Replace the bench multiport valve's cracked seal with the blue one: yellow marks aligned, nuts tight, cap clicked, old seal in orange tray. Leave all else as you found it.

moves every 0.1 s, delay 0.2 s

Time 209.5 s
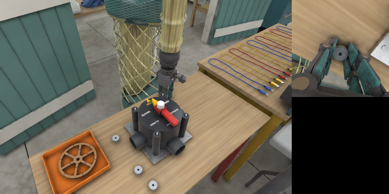C545 R525657413500600501436501423025e517480395

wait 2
R500489500499499500500
R500477499499497500500
R500462497500492500500
R499452494500487501500
R497448489500484501500
R496450482500482501500
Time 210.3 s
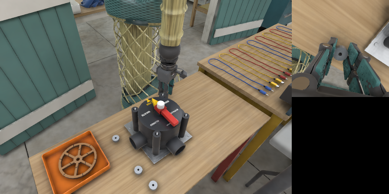C545 R525648412501600500441501419025e518470401

R493455473500481501500
R491460466500481501500
R490469460500483500500
R490480458500485500500
R492494465500490501500
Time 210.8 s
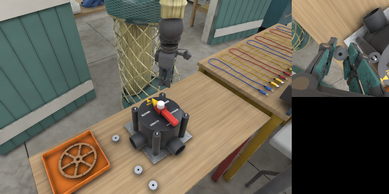C545 R521622401500600500470500405025e518446421

R495503477500494501500
R498505490
hold
hold
hold
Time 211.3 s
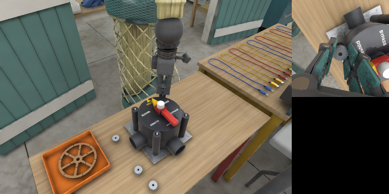C545 R518619385500600501487501401025e513446420

R501502500
R500504500
R500505501
R500506501
R500505501
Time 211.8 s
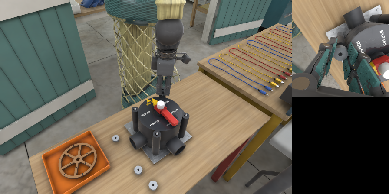C545 R518620385500600500486500401025e514446419

R501504501500503500500
R500503500500522500500
R500501500499543499500e518502503
R500499501499553500500
R500499500500551500500
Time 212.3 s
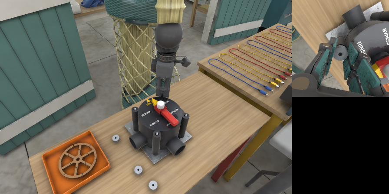C545 R518622386500600501473501404025e515448418

R500499500500532500500
R500499501500512501500
hold
R500499501500500500500
hold
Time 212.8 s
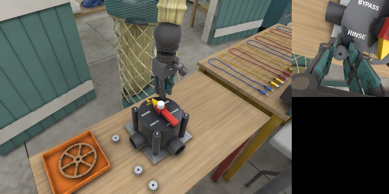C545 R518622386500600500418500442025e524449420

hold
R500499501500500500510
R500499501500500500508
hold
hold
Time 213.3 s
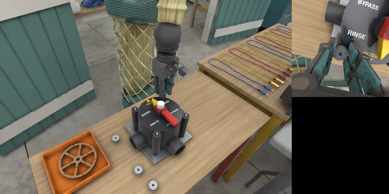C545 R518622386500600500418500442025e524449420

R501500498
R503500487
R507499479
R513499489
R512499504
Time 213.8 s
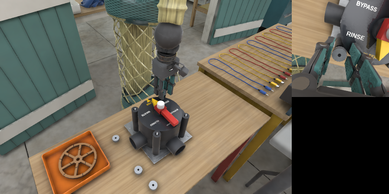C545 R518622384500600500418501442033e525450420

R496500526
R480499538
R476499527
R484499503
R505500476
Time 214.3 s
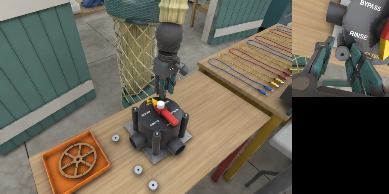C545 R517622388500600499418499442035e523448420

R521500463
R524500476
R516500500
R496500525
R480499538499500500500
